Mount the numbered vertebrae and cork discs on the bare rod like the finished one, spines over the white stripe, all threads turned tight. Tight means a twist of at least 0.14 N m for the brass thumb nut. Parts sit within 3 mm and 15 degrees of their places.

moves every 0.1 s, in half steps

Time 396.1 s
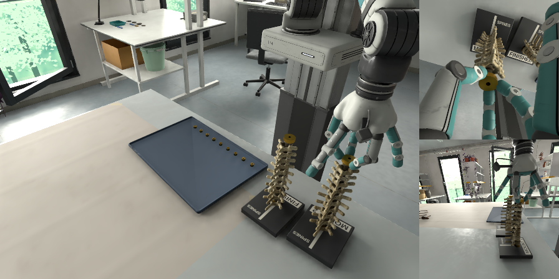C536 R571592360500600500487500599022t500481646i600468640m510515646r488516646l411471645e582491455

R501498504500484500500
R501498504500470500500m500501500r499501500
R501498504500452500500t500500499m500501500
R503498503500426500500t500498499m502502500r498502500
R501498504500408500500t500495499i503499497m505504500r497504500l493498496
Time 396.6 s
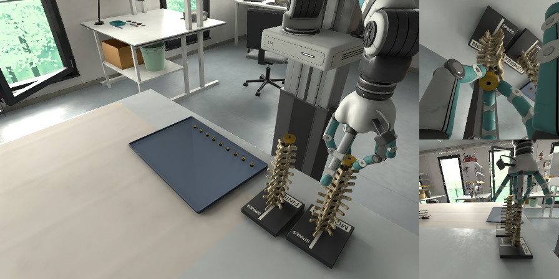C536 R572592360500600500450500587027t500479646i600468640m511518646r487518646l411471645e582491455

R501496504500400500500i507498495m505505500l487496492
R500496503500398500500m504504500l487496492
R500498503500398500500t500499501i509497492m501502501l487496491
R500498503500398500500i507498494l489496491
R501498504500398500500l491497492
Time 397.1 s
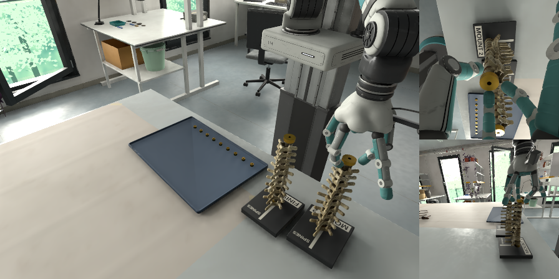C536 R572592360500600500401500510037t500474646i609465632m516522647r484521646l395466635e582491455

R501498504500398500500i503499497m500499500l493497495
R501496504500398500500i501499499
R500496503500398500500
R500498503500398500500l499500499
R500498503500398500500
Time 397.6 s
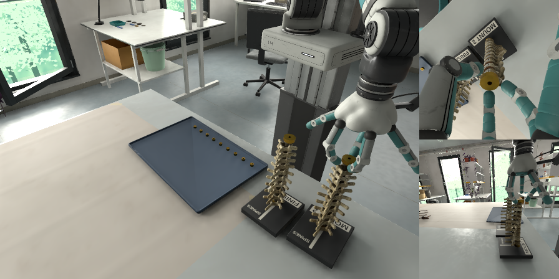C536 R572592360500600501435500424037t500474647i613463629m516521647r484521646l388463629e582491455

R501496504500398500500
R501496504500398500500
R503498503500398500500
R501498502500398500500
R500498503500398500500
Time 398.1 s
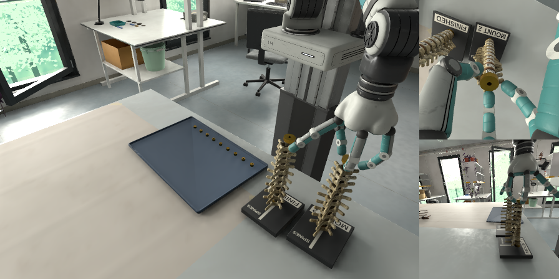C536 R572592360500600500515501401037t500474647i613463629m516521647r484521646l387464629e582491455

R501498504500398500500
R501498504500400500500t500502500m498498500r501499501
R501496504500414500500t500505500m496495500r502497501
R500496503500436500500t500505500
R500498503500466500500t500505500m496495500r503496500
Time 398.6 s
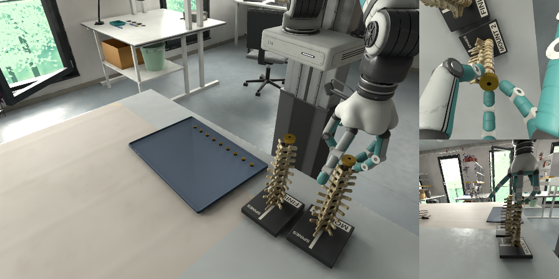C536 R572592360500600500586500449032t500477647i613463629m514519647r485520647l387464629e582491455

R501498504500488500500t500505500m497496500r504495500
Rt500502498m498497498r502498498l500500501
Rt500506496i497501502m496494496r504495497l502501502
R500498503500506500500t500508495i494502506m496493495r504495496l506502505
R500496503500524500500t500507496l506502505
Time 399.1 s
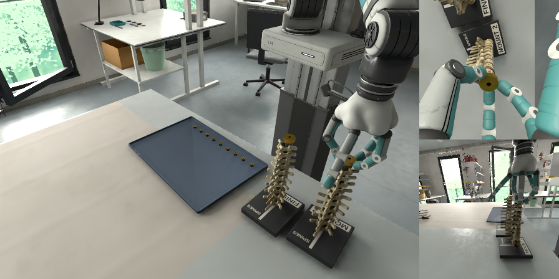C536 R572592360500600501590500456024t500480646i610464632m511516647r488516646l389464631e582491454

R500496503497546500500t500510495i494502505m495492495r504494496l506502505
R501496504497572500500i494502505m494491495r504493496l506502505
R501496504500584500500t500512494i494502505m492491494r504492495l506502505
R501496504500568500500t500513493i494502504m491489493r505490495l506502504
R501496504500544500500t500515492i495502504m490487492r506489494l506502504
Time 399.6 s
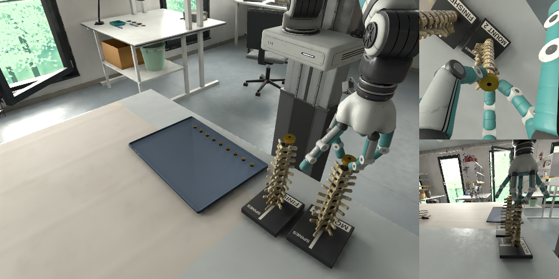C536 R572592360500600500550500414023t500481645i602467639m511516646r489516646l398467638e582491455

R501496504500534500500t500516491i497501502m490487491r506488493l507502504
R500496503500532500500t500510495i496501502m494490495r504492496l507502504
R500496503500532500500i499500500l507502504
R501496504500540500500r504493496l506502503
R501496504500564500500i505499497m494491494r503493496l506502503
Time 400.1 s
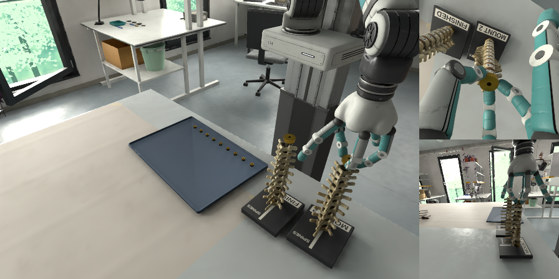C536 R572592360500600500519500402023t500481646i594469644m512516647r489516646l407470643e582491455

R501496504500586500500
R500496506500596500500
R500496506498600501500t500512493m493489493r504491495
R501496504498600501500t500514492m492488492r505489494
R501496504500600500500t500515492m491487492
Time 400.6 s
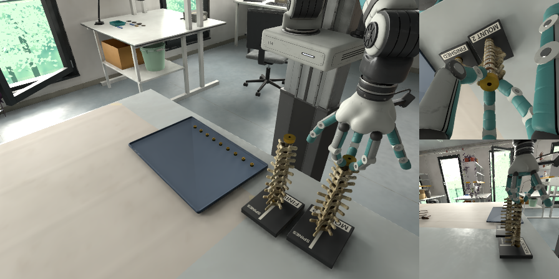C536 R572592360500600500437500423023t500481645i599468641m512516646r489516646l411471645e582491455

R501496504500600500500t500515491m491487491r506489493
R501496504500600500500m491486491r506488493
R501496504500598500500
R501496504500598500500
R501496504498600501500
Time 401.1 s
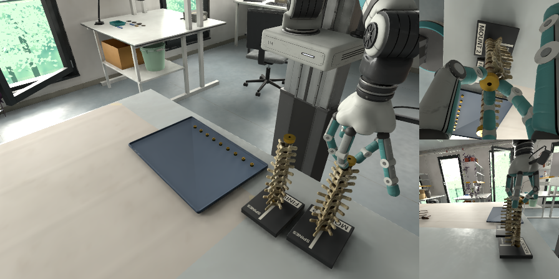C536 R572592360500600501400500505022t500482645i599468641m512516646r489516645l411471645e582491454

R501496504498600501500
R501496504500600500500
R501496504500600500500
R501496504498598501500
R501496504498594501500
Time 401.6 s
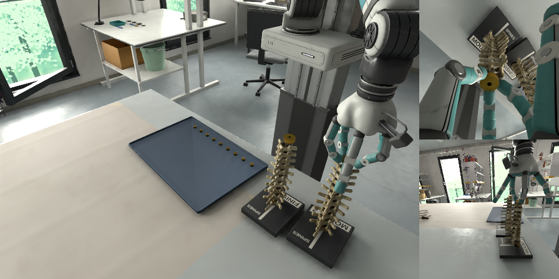C536 R572592360500600500437500578022t500481645i599468641m511516646r489515645l411471645e582491455

R501496504500582500500
R500496503500562500500
R501496504500534500500t501516491r505490494
R501496504t501513493m492488493r504492496
Rt501511494m494490494r502494497
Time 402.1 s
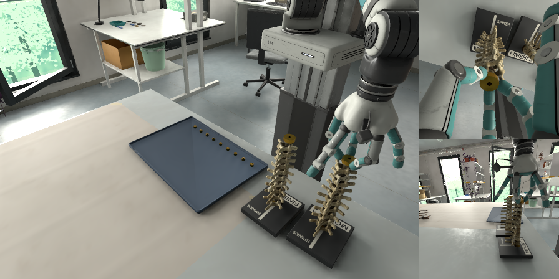C536 R572592360500600500488500599022t500481645i599468641m511516646r489515645l411471645e582491455

Rt501511494
Rt501511494
Rt501510495
R501496504t500505498m497495498r501497499
Rt500500499m500500501r501500500
Rt500499500m500501500r500501500
R500496503m500501500r499501500
R500496503t500500499m501501499
Rt500499499m501501499r499501499
Rt500495500i502499499m504504500r497504500l497499499
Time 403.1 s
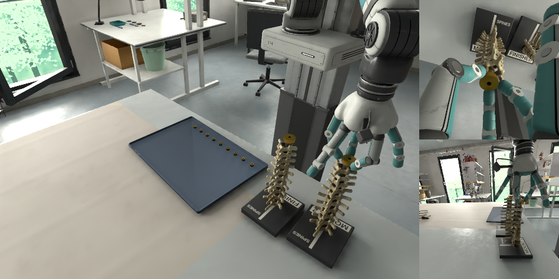C536 R572592360500600500488500599027t500478645i599468641m513518646r487517646l411471645e582491455

Rt500490500i506498495m506507500r494508500l488496493
Rt500488501i505498496m507510500r493510501l487496492
Rt500489501i510497492m507509500r493510501l485495490
Ri510496491l489496492
Ri508497493m503504500l492497494
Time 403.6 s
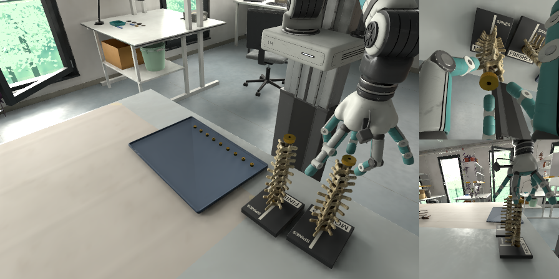C536 R572592360500600500488500599055t500464647i606466635m521529646r479529647l394466635e582491455

Rl494498495
Rt500499500l495499496
R501498504500496500500l496499497
R501498504500490500500
R501498504500480500500l498499499
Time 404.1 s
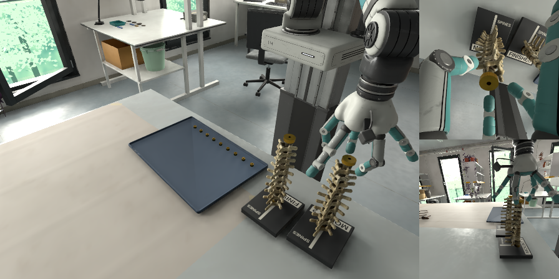C536 R572592360500600500483500598058t500463647i606465635m522530646r478530647l388464630e582491455

R501496504499470498500
R500496503499456498500
R500496503500442500500
R501498504500434500500
R501498504498432501500
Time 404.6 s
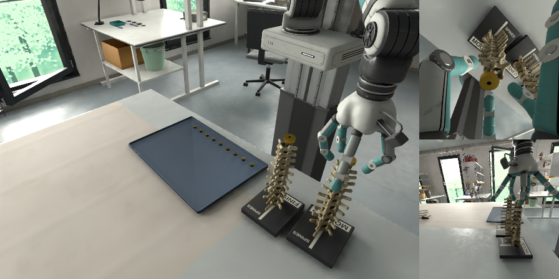C536 R572592360500600500438500578058t500463647i606465635m522530646r478530647l389464631e582491455

R500498503498438501500
R501498504500450500500
R501504504500468500500
R501512504
R501518504
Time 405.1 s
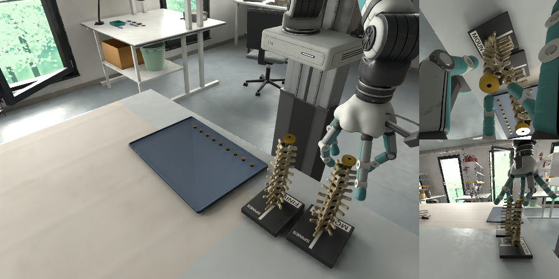C536 R572594360500600500416500555058t500463647i606465635m522530646r478530647l389464631e582491454

R500520503
R500514503500486500500
R500504503500466500500
R501498504500440500500
R501496504500416500500
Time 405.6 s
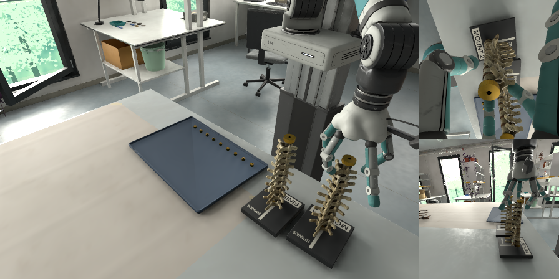C536 R572597360500600500403500524058t500463647i606465635m522530646r478530647l389464631e582493453

R501496504500402500500
R501498502500398500500
R501498502500396500500
R504498502500396500500m503496501
R504498502500408500500
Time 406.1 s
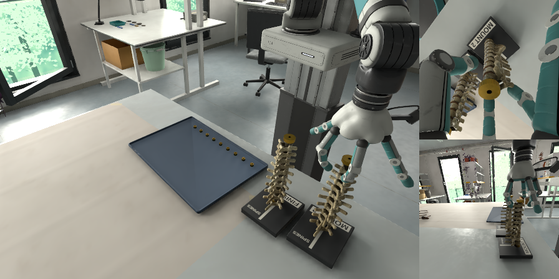C536 R571596360500600500424500435059t500463647i606465635m520533647r478530647l389464631e582493453

R503498503500424500500m503495500
R502498506500450500500
R502498506m504494499
R501492504502500499500m502495499
R501482504502512499500m501495499
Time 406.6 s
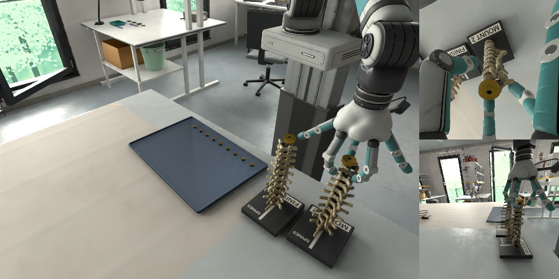C536 R572596360500600500446500416058t500463647i606465635m524529647r478530647l389464631e582493453

R501476504500516500500m500497499
R501474504498512501500t500501500i507498494m498499500r500499500
R500482503500494500500t500504500m495499500r502497500
R500490503500468500500t500508500r503496500
R500496503500438500500t500505500m496498500r503496500
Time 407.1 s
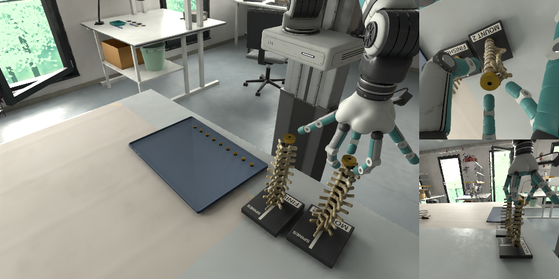C536 R572592360500600500454500411050t500468647i612464630m520526646r480527647l389464631e582491455

R500498503500414500500t500505500m497497500r503496500
R501498504500402500500t500504500m497497500r503496500
R501498504500398500500t500504500m497497500r503496500
R503496503500396500500t500503499m499499500r502498499
R500496503500398500500t500507497i498501502m497495498r504495497l501500500
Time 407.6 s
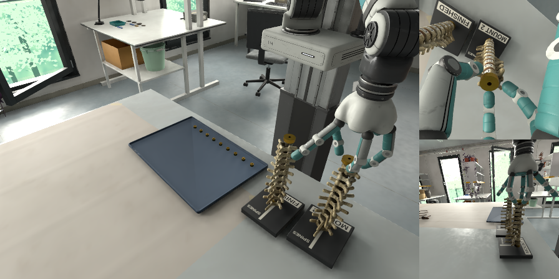C536 R572592360500600500543500410039t500474646i613463629m517523646r484522646l389464631e582491455

R500498503500398500500t500501500i500500499m499499500r501499500l499500498
R500498503500398500500t500502500i499500500m499498500r501498500l499500499
R501498504500398500500t500503499i498501502m498497499r502497499l499500499
R501496504500396500500t500498501i502499499m500500501r499501501l496499496
R501496504500396500500
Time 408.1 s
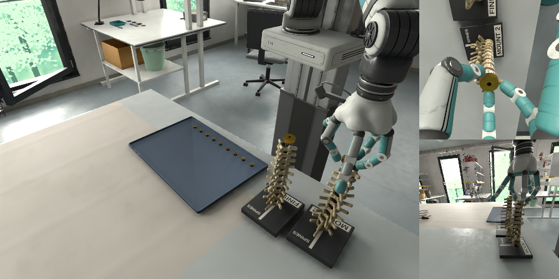C536 R572592360500600501597500475031t500478645i612464630m515520646r486519645l392465634e582491455

R503498503500398500500l494498494
R501498502499400498500
R500498503499414498500l496498496
R498496504500432500500t500502500m499498500r501498500
R501496504498462501500t500506500m496495500r503495500l497499497
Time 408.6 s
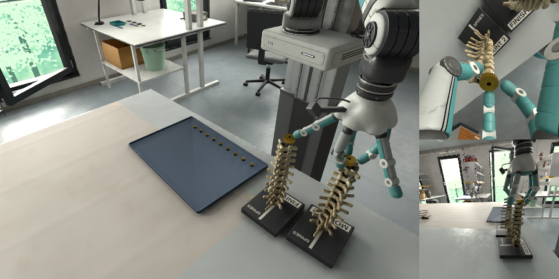C536 R572592360500600500581500558035t500475647i611464630m515520647r485521647l390464632e582491455

R501498504498488501500t500509500r505493500
R501498504500498500500t500506500m496495500r504496500
Rt500506500m496495500r504495500
Rt500504498i501500499m498497498r502497498
Rt500510494i499501501m495493495r505492495l499500499
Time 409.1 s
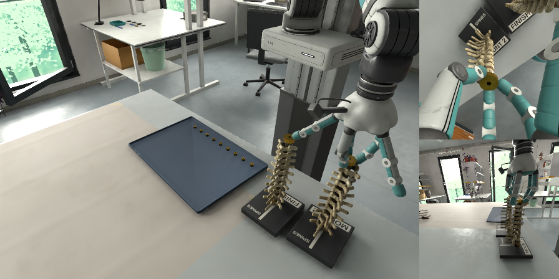C536 R572592360500600500580500560023t500481647i611464631m512516647r488516648l390464632e582491455

Rt500514491i495502504m493490492r508489492l503501503
Rt500512493i493502506m494492494r507491494l506502505
Rt500513492i494502505m493491494r508490493l506502505
Rt500515491i496501503m492490493r508488492l506502504
Rt500516491i497501502m491489493r509488492l505501503
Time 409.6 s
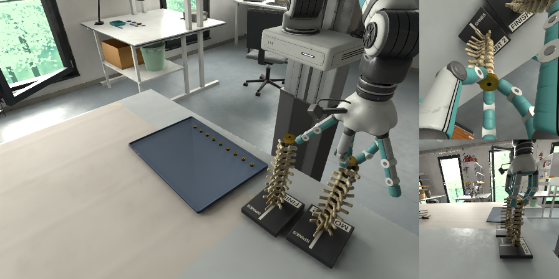C536 R572592360500600500580500560021t500482646i601467639m511515646r489515646l399467639e582491455

Rt500517490m490488492r509487491l504501502
Rt500518490i498501501r510486491l506502504
Rt500518489i497501502m490487491l507502504
R501494504i496501503
Ri495501503
Ri498501501l504501502
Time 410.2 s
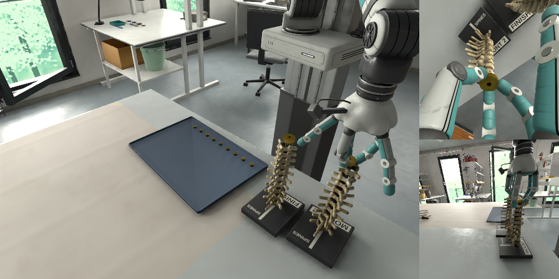C536 R572592360500600500580500560021t500482646i597468642m511515646r489515646l407469643e582491455

Rt500519489i501500499m489487491r511485490l504501502
Ri500500499
R501494504i498501501l502501501
R501494504500512500500
R501494504500532500500i495502503l501501500
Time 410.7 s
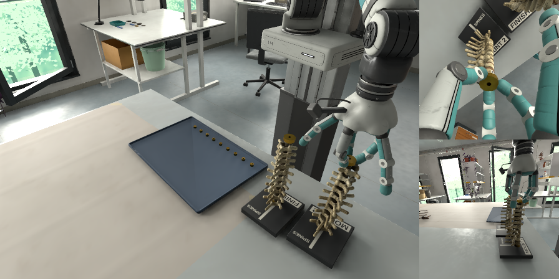C536 R572592360500600500582500557021t500482646i595469643m511515646r489515646l410471645e582491455

R501494504500558500500
R501494504500582500500
R501494504500596500500
R501494504500600500500
R501494504500602500500t500518489m490488491r510486490
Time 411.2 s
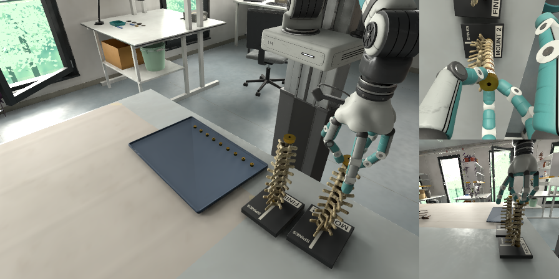C536 R572592360500600500597500477021t500483646i591471645m511515646r489515646l411471645e582491455

R501494504498602501500
R501494504498602501500
R500494503500602500500
R500494503500602500500
R500494503500600500500
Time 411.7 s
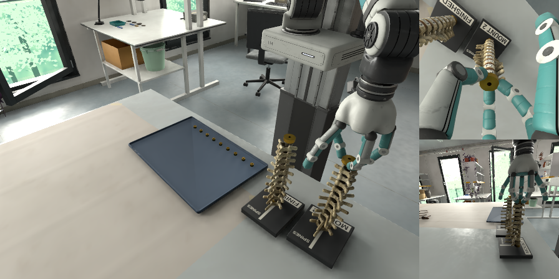C536 R572592360500600500545501411021t500483646i591471645m512515646r489515646l411471645e582491455

R501494504499600498500
R500494503499602498500
R500494503500602500500m488488491
R500494503500602500500
R501494504498602501500
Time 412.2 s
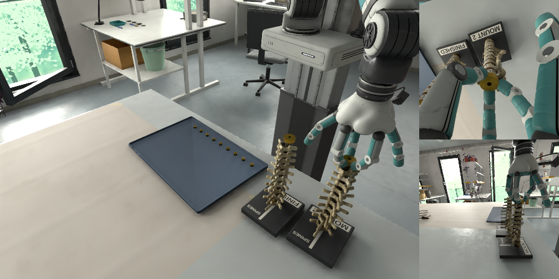C536 R572592360500600500446500416021t500483646i591471645m512515646r489515646l411471645e582491455

R500494503498602501500
R500494503500594500500
R498494504500580500500
R498494504500564500500
R500494506500550500500
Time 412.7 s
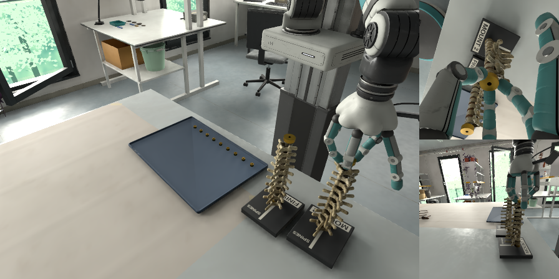C536 R572592360500600500403500475021t500483646i591471645m512515646r490516646l411471645e582491455

R500494506500544500500
R498494504500542500500
R498494504498540501500m486489491r507484491
R500494506498540501500
R500494506500540500500
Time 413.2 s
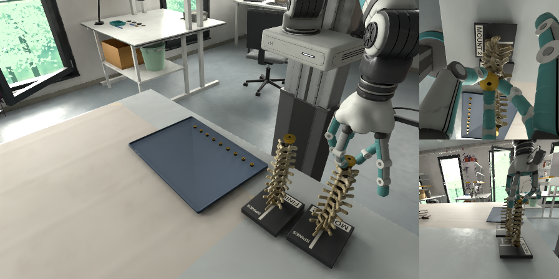C536 R572592360500600500401500514021t500483646i591471645m512515646r489515646l411471645e582491455

R500494506500542500500
R500494506500542500500
R500494506500540500500
R500494506500540500500
R500494506500540500500
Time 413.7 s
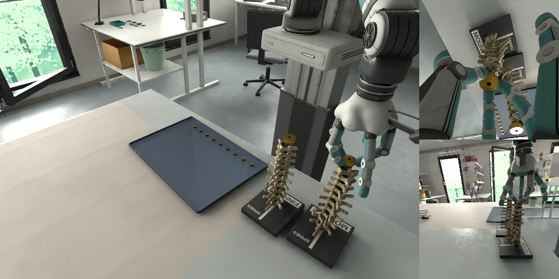C536 R572592360500600500413500550021t500482646i591471645m512515646r489515646l411471645e582491455

R500494506500542500500
R500494506500542500500
R500494506500532500500
Rt500517490m486490491r507485491
hold
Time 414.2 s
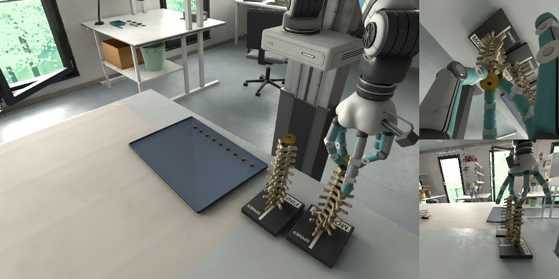C536 R572592360501600500429501571021t500482646i591471645m513514646r490516646l411471645e582491455

Rm484491491
hold
Rt500509495m492495496r503492496
R500492506t500499500m500499500r501500500
R500492506500494500500m501500500r500501500
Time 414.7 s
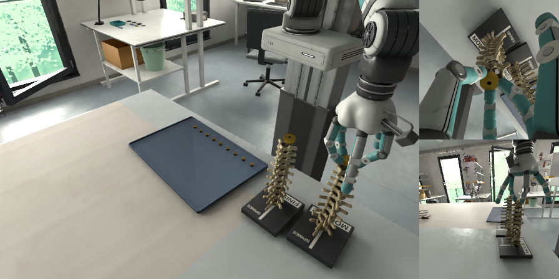C536 R572592360501600500429500570023t500480647i591471645m514514647r490516647l411471645e582491455

R500494503500490500500m500501500r499501500
R500496503500484500500t500501499m500501499
R501498504501478502500t500500499m500502499r499501499
R501498504500472500500t500501500i522492484m495498500r499499500l476492484
R501498504500470500500t500506498i521493485m496498499r501496499l477492485
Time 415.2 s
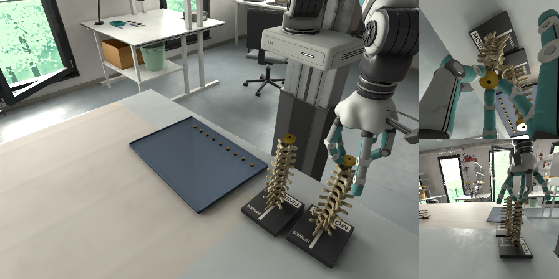C536 R572591360500600500418500557025t500479647i594470643m514515646r489517646l407470643e582491455

R501498504498476501500t500514493i514495490m491491495r506489495l485495490
R501498504500488500500t500522486i498501501m489486489r511484489l502501502
Rt500521487l506502505
R501496504500500500500t500516491i494502505m492489492r509489492l506502505
Rt500518489i494502504m492487491r511488491l506502505
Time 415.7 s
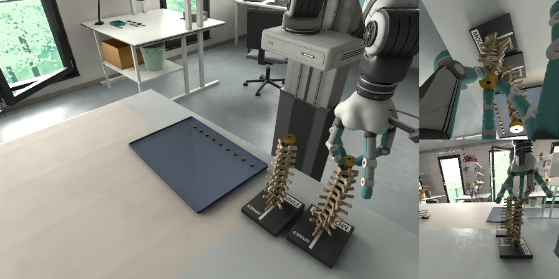C536 R572591360500600500412500548020t500482646i603467637m511514646r489515646l397466637e582491455

R501496504500508500500t500521487i494502504m490484489r513485489l506502504
R501496504500520500500i494502504
R501496504500538500500i493502504m489484489
R501496504498554501500i493502504m488485489r511484489l503501502
R500496503498564501500t500516491i493502504m489490492r506488493l505501503
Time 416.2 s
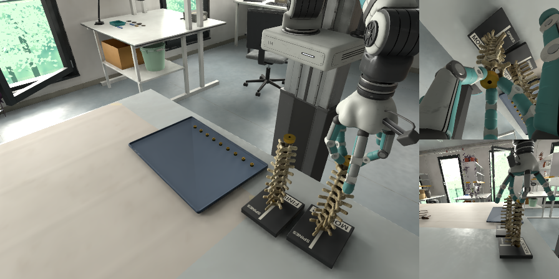C536 R572591360500600500432500573020t500482646i594470643m515511646r494516645l403468641e582491455

R500496503500566500500i494502503m487492492r503487493l504501502
R497496503500562500500t500518489m483491490r502485492
R497496503500552500500t500520488m480490489r502482491
R498496504500536500500t500521487r502481491l502501501
Rt501521487m479490488r502481490l503501501
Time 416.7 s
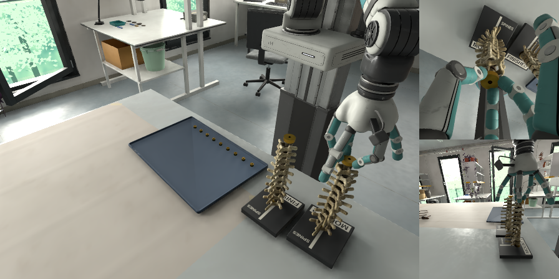C536 R572591360500600500469500595021t500482646i589471645m517511646r495517645l407469643e582491455

R498496504498506501500t501521487
Rt501521487r501480490l503501501
hold
R502496506500496500500t501511494m492494495r503490495
R505496506500486500500t500499500m504501501r503500499l499500500
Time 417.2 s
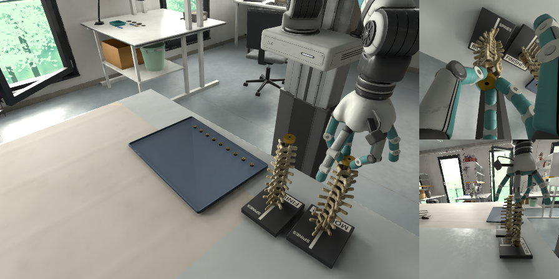C536 R571591359500600500470500595019t500482646i589471645m512510644r491517646l410471645e582491455

R507496505500480500500r503501499
R505496506502482499500t500499500m503502501
R503486503502486499500t500501499m501501500
R500468500m500501500r501500500
R497448487t500497500i502499499m502504500r498503500l499499499
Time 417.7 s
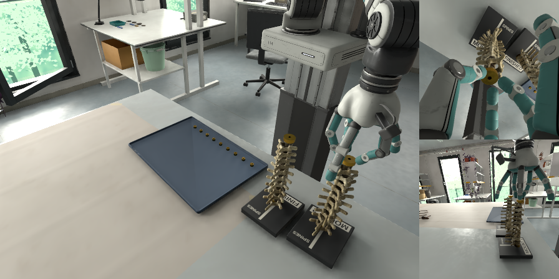C536 R572587359500600500458500591024t500480646i589471645m516512645r494518645l409471645e582490455

R492438472t500492501i512496493m503509501r493506501l489496493
R493440467t500488501i513496492m503512501r489508501l487496492
R494450471t500487500i513496492m504513501r488509501l484495490
R496466483t500489500i511496492m504511500r490508501l487496490
Ri509497494m503508500l491497493
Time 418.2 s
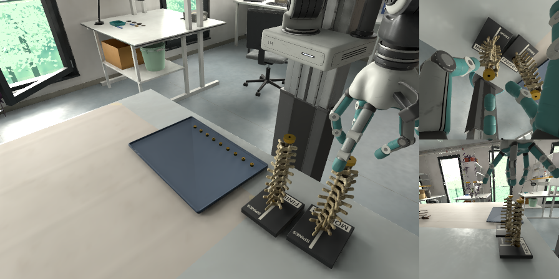C536 R570574351500600500458500591054t500464646i605466635m521527646r480529646l391465633e581495452

Ri507498494l495499496
R501498504i506498495l496499496
hold
R501502504498490501500i503499497r500499500
R501512507498472501500t500504499i501500500m498497499r502496499l498499498
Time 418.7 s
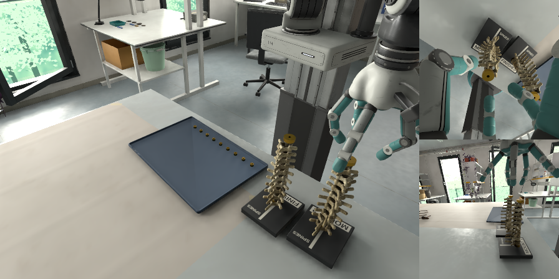C536 R570575351500600500455500590059t500462647i612464630m522530646r478530647l390465632e581495452

R500522513500450500500t500501500i501500499m499499500r501498500l497499497
R500532516500432500500t500502500m499499500
R500538518500424500500t500506498i497501503m497495498r503495498l499499499
R500538518500422500500t500499500i501500500m500501500r500499500l497499497
R500534516500432500500t500504499i499500501m498497499r503497499l498499498
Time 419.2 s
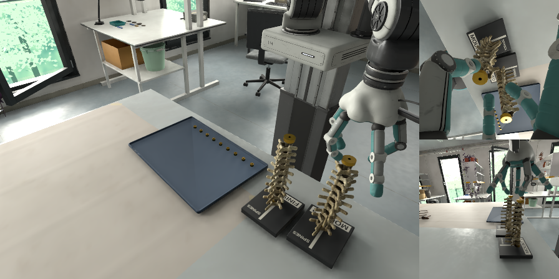C536 R570585355500600500409500542051t500466645i613464630m520527645r481526646l390464632e581494453

R500528513499446498500t500498501i501500499m501501501r499502501l497499497
R501526510499466498500t500499501l497499497
R501528507500486500500i503499497
R501530504
R500532503
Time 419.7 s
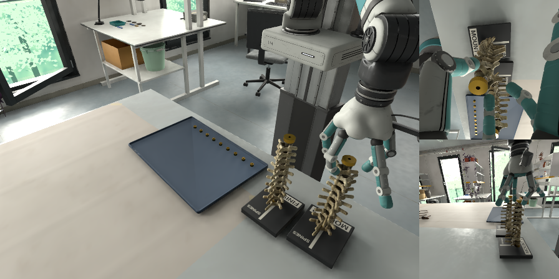C536 R570594356500600500402500522053t500465647i611464631m520528646r480528646l389464631e581495452

R500524503t500503500i502499498m498498500r502497500
Rt500505500m496495500r503496500
Rm495493500
Rt500505500m498497500r503496500
R501498504t500501500m497497500r503496500
